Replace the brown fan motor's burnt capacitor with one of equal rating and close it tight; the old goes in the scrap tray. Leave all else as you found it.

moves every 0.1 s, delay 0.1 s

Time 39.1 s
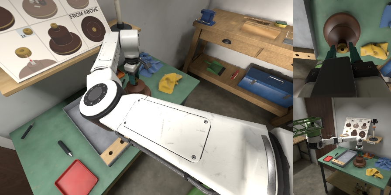C553 R483620364500600500541500591043e478558282 E460553

R501499500500461500500
R500500499500453500500
R500499499500451500500e501504499
R500499500500450500500
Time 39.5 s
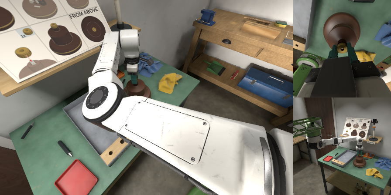C553 R483620364500600500505500600033e479560281 E460553

R500498500500450500500
R500498500500451500500
R500497499500455500500e501503500
R500498500500471500500
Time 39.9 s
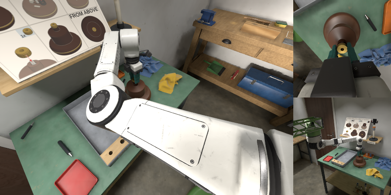C553 R483620364500600500438500579033e480562282 E460553

hold
R500500500500498500500
hold
hold
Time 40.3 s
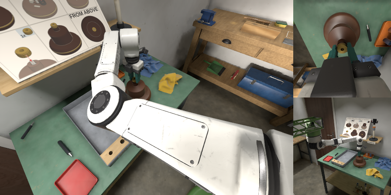C553 R483619364500600500415500553033e480562282 E460553

R501489500
R504481499500501500500
R512484498500504500500
R522494496500508500500
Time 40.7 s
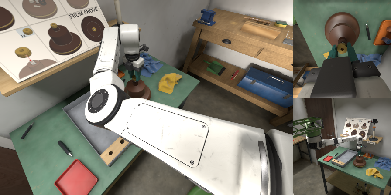C553 R484616364500600500415500553033e480561282 E460553

R536502494500512500500
R546506492500515500500e504509499
R551508491500517500500e505509502
R551510491500518499500e507510504
